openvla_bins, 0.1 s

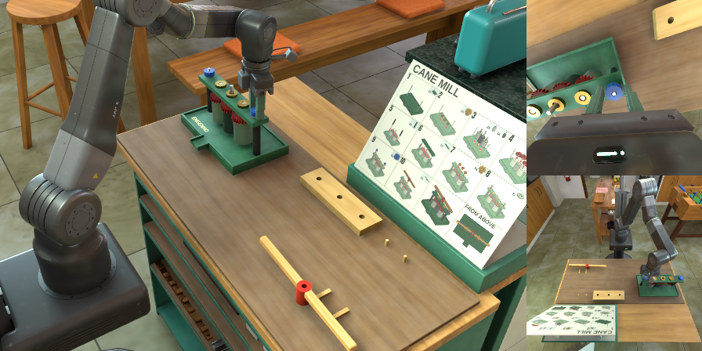R -17 -168 1549, -1 78 62, 35 59 -73, 37. Base. Camera 1019, 1 -78 -63

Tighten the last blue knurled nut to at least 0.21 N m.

128 128 128 129 127 128 0 128 128 128
